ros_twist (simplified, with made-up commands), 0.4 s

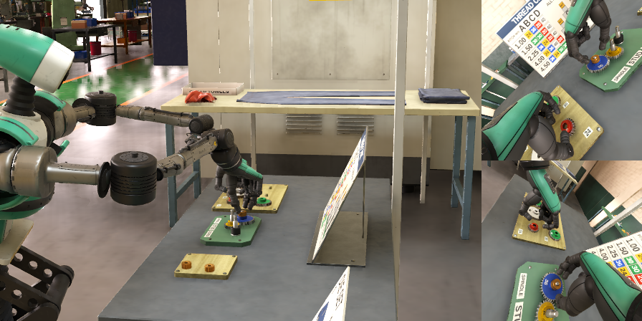R 618 98 57, 0 -1 -100, 70 72 -1, 33, tips 6 24 123, 24 72 125, 6 72 125, -10 40 66, -21 39 59. L 607 282 36, 0 0 -100, -88 48 0, 21, tips 17 -22 106, 17 -72 107, 6 -44 74, -10 -40 67, -22 -39 59. Camera 500 -1735 619, 6 97 -23, 100 -7 -2

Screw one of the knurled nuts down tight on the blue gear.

right_twist: {linear: {x: 0.001, y: 0.007, z: -0.020}, angular: {x: 0.12, y: -0.06, z: 1.22}}
right_gripper: {position: 0.035}
right_thumb: {thumb_x: 0.005, thumb_y: -0.002, thumb_z: 0.001}
right_index: {index_x: 0.000, index_y: 0.000, index_z: 0.000}
right_middle: {middle_x: 0.000, middle_y: 0.000, middle_z: 0.000}
right_ring: {ring_x: 0.000, ring_y: 0.000, ring_z: 0.000}
right_little: {little_x: 0.000, little_y: 0.000, little_z: 0.000}
left_twist: {linear: {x: -0.003, y: 0.010, z: 0.000}, angular: {x: 0.00, y: 0.00, z: 0.01}}
left_gripper: {position: 0.021}
left_thumb: {thumb_x: 0.000, thumb_y: 0.000, thumb_z: 0.000}
left_index: {index_x: 0.000, index_y: 0.000, index_z: 0.000}
left_middle: {middle_x: 0.000, middle_y: 0.000, middle_z: 0.000}
left_ring: {ring_x: 0.000, ring_y: 0.000, ring_z: 0.000}
left_little: {little_x: 0.000, little_y: 0.000, little_z: 0.000}
